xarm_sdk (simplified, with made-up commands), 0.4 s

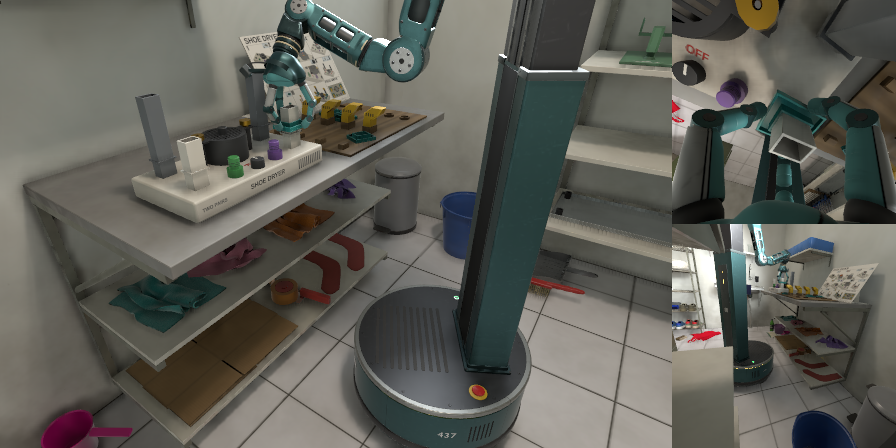R 431 -24 914, 0 0 -100, -50 -87 0, 58, tips 0 -32 151, 35 20 152, -34 20 152. Base. Camera 204 947 1199, 10 -86 -50, -99 -10 -2
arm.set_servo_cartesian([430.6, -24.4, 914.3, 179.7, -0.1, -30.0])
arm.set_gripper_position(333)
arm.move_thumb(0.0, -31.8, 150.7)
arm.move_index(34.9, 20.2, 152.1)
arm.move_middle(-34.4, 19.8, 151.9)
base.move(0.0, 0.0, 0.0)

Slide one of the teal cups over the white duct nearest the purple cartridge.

arm.set_servo_cartesian([430.7, -24.4, 904.1, 179.8, -0.2, -30.1])
arm.set_gripper_position(342)
arm.move_thumb(0.0, -33.0, 150.6)
arm.move_index(36.1, 20.3, 152.1)
arm.move_middle(-35.4, 20.4, 151.9)
base.move(0.1, 0.0, 0.0)
